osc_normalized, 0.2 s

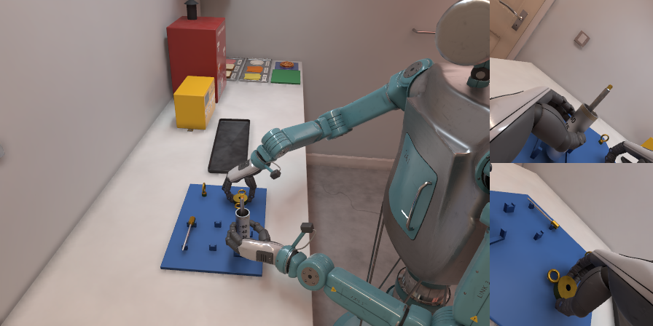R 556 -162 25, 0 0 -100, 100 -2 0, 37, tips 15 18 124, 21 71 125, 4 69 125. L 536 38 92, 38 -92 -12, -93 -38 0, 29, tips 15 -23 124, 21 -67 125, 3 -67 125. Base. Camera 501 717 728, 4 -84 -54, -100 -5 1

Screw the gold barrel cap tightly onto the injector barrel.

[0.000, 0.000, 0.000, 0.000, 0.000, 0.000, 0.53, 0.000, 0.000, 0.000, 0.000, -0.006, -0.003, -0.001, -0.011, -0.002, 0.000, 0.000, 0.000, 0.000, 0.000, 0.000, 0.70, 0.000, 0.000, 0.000, 0.000, 0.000, 0.000, 0.000, 0.000, 0.000, 0.000, 0.000, 0.000]
